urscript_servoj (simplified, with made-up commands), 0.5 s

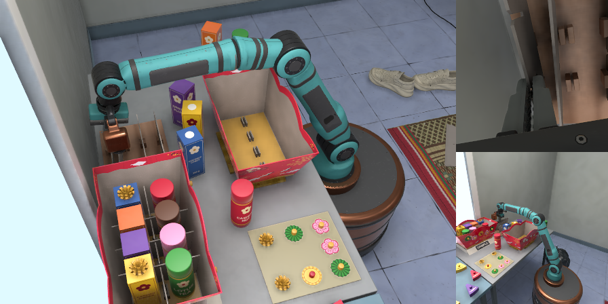R joints 17 24 66 -1 80 -87, 897 -256 111, 17 -6 -98, -92 34 -18, 5. Base. Camera 1160 734 1188, -38 -51 -77, -81 59 1
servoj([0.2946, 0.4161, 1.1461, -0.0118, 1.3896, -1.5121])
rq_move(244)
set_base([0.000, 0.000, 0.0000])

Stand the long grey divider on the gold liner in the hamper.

servoj([0.2943, 0.3773, 0.9928, -0.0111, 1.5684, -1.5143])
rq_move(255)
set_base([0.000, 0.000, -0.0001])
